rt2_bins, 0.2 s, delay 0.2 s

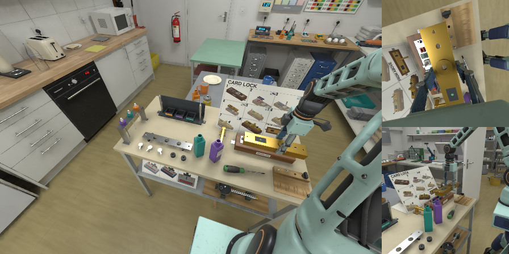R 483 -109 151, 0 0 -100, -100 1 0, 59. Base. Camera -5 159 681, 65 20 -73, 30 -95 0

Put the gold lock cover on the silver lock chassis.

0 151 128 123 128 128 129 164 128 128 128
